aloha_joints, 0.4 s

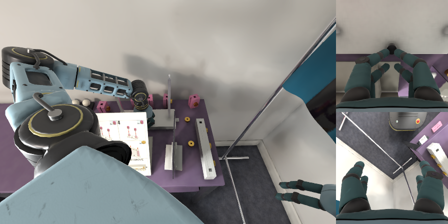R joints 60 55 -59 129 -100 105 158, 368 -183 986, 0 0 -100, 0 100 0, 112, tips 19 -66 131, 19 66 131, -19 66 131, -19 -66 131. L joints 75 92 -111 116 -107 57 -17, 321 415 806, 0 0 -100, 71 -71 0, 9, tips 19 12 131, 19 -13 131, -19 -13 131, -19 13 131. Torso joints 722. Base. Head 44 52. Camera 107 53 1415, 44 43 -79, 69 -72 0
[1.310, 1.605, -1.938, 2.016, -1.862, 1.004, -0.289, 0.08, 0.019, 0.012, 0.131, 0.019, -0.013, 0.131, -0.019, -0.013, 0.131, -0.019, 0.013, 0.131, 1.049, 0.962, -1.033, 2.253, -1.740, 1.826, 2.761, 1.00, 0.019, -0.066, 0.131, 0.019, 0.066, 0.131, -0.019, 0.066, 0.131, -0.019, -0.066, 0.131, 0.722, 0.000, 0.000, 0.000, 0.764, 0.906]

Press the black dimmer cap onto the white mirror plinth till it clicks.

[1.303, 1.595, -1.943, 2.007, -1.867, 0.991, -0.285, 0.00, 0.019, 0.004, 0.131, 0.019, -0.005, 0.131, -0.019, -0.005, 0.131, -0.019, 0.005, 0.131, 1.049, 0.962, -1.033, 2.253, -1.740, 1.826, 2.761, 1.00, 0.019, -0.066, 0.131, 0.019, 0.066, 0.131, -0.019, 0.066, 0.131, -0.019, -0.066, 0.131, 0.722, 0.000, 0.000, 0.000, 0.762, 0.906]
